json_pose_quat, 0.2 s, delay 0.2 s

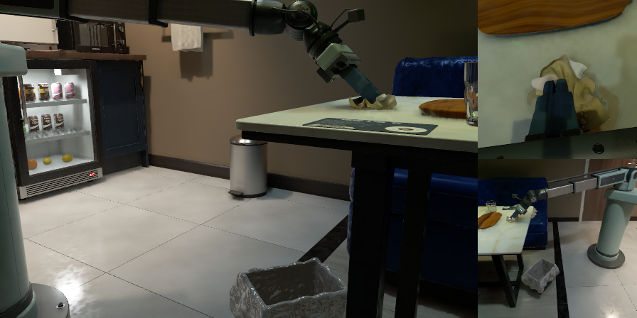R 974 -452 745, 53 -49 -69, -68 -73 0, 2. Camera 555 -1186 797, 19 96 -22, 98 -20 0
{"arm": {"position": [0.974, -0.452, 0.745], "rotation": [0.144, 0.857, -0.336, 0.364], "gripper": 0.002}}

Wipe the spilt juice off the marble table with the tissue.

{"arm": {"position": [0.972, -0.434, 0.744], "gripper": 0.004}}
